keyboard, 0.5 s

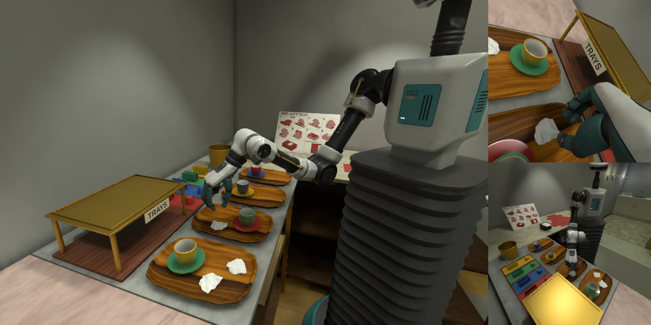R -76 362 639, 0 100 0, -91 0 -41, 20, tips 15 29 125, 23 65 125, 7 64 125, -10 41 66, -21 39 59. Base. Camera 445, 1 32 95, 100 -2 0

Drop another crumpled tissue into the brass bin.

> d1 f1 s4 q1 x1
